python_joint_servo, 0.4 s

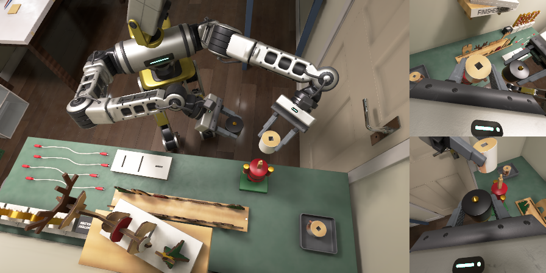R joints 109 9 -89 88 83 -43 32, 490 177 293, 43 71 -55, 85 -52 0, 56. L joints 128 -5 123 65 99 104 74, 580 252 328, 37 -76 -54, -90 -43 0, 50. Torso joints 326. Base. Camera 791 57 941, -42 3 -91, 28 96 -10
right.servo_j([1.907, 0.159, -1.550, 1.535, 1.446, -0.753, 0.553])
right.gripper.move(0.056)
left.servo_j([2.229, -0.087, 2.154, 1.128, 1.721, 1.812, 1.297])
left.gripper.move(0.050)
torso.move(0.326)
base.move(0.000, 0.000, 0.000)

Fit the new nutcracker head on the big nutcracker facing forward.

right.servo_j([1.908, 0.160, -1.549, 1.536, 1.446, -0.753, 0.553])
right.gripper.move(0.042)
left.servo_j([2.078, 0.004, 2.192, 0.727, 1.708, 1.821, 1.414])
left.gripper.move(0.036)
